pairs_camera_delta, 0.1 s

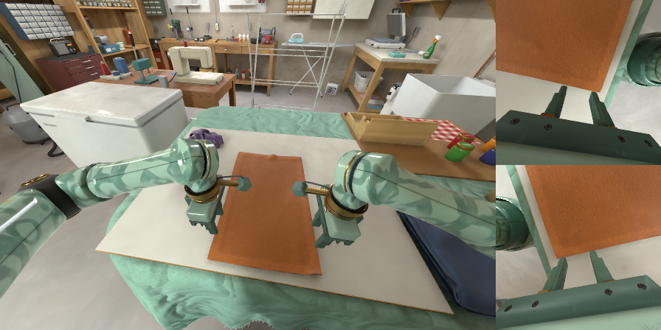R 173 166 417, -7 71 70, 13 -69 72, 43. L -83 145 444, 7 73 68, -14 68 -72, 43. Base. Head 8 42. Camera 1299, 0 -74 -67

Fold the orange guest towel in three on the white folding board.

R: position x=-3 y=+11 z=-7 rotation rx=-1.5 ry=+0.0 rz=+0.0 | L: position x=-1 y=+11 z=-7 rotation rx=-1.0 ry=-0.2 rz=+0.3 | base forward=+0 left=+0 turn_left=+0.0 | head pan=-0.1 tilt=+0.0
